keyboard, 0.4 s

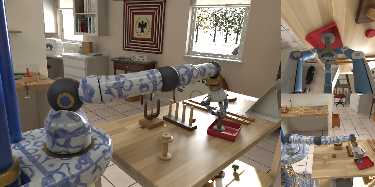R 419 394 1026, 34 92 20, -5 -19 98, 46, tips 0 -31 146, 27 15 146, -27 16 146. Base. Camera 518, 1 29 96, 100 -4 0

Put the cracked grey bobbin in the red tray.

> f25 x15
